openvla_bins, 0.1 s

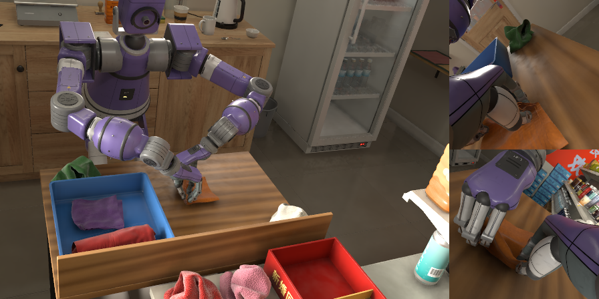R -117 143 1463, -6 83 56, 92 -17 34, 0, tips 14 35 125, 19 50 125, 5 49 125, -13 47 121. L -142 102 1550, -22 90 38, 89 3 46, 5, tips 15 -40 122, 21 -59 124, 4 -60 124, -13 -58 122. Base. Camera 927, 16 -84 -52

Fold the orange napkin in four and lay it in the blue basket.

128 128 128 128 128 128 0 128 128 128 128 128 128 128 128 128 128 128 128 127 127 128 128 128 128 0 128 128 127 128 128 128 128 128 128 128 128 128 128 128 128
